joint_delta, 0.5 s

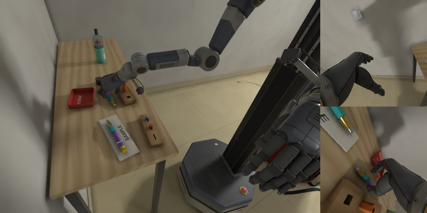R joints -14 35 16 52 -32 -43 -13, 670 -221 823, 13 -50 -86, 97 25 0, 40, tips 15 19 124, 23 74 126, 6 74 125, -10 41 60, -22 40 54. L joints 33 -1 -1 141 9 -87 11, 378 330 1044, 34 -7 -94, -78 -58 -24, 96, tips 15 12 123, 21 -106 124, 4 -106 125, -13 -107 122, -28 -104 102. Torso joints 644. Base. Camera 629 454 1323, -23 -71 -66, -97 25 7

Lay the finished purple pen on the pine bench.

R467456504725559332416501t500500500i500500500m500501500r500500504l500499504 L500500500499500501500500 B500500500
